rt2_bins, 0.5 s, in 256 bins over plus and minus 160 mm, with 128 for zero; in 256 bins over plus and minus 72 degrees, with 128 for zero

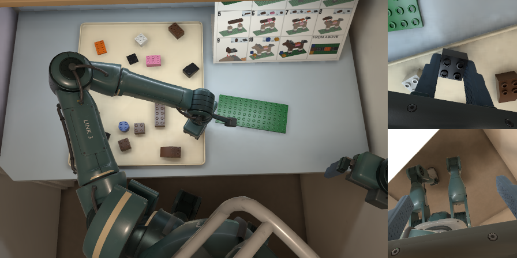R 315 -169 376, 0 0 -100, 0 -100 0, 110. L 372 195 50, 2 0 -100, -100 6 -2, 31. Base. Camera 112 84 1028, 24 12 -96, 45 -89 0

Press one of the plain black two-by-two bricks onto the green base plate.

0 128 128 128 128 128 128 0 189 49 150 127 129 148 211 128 128 128
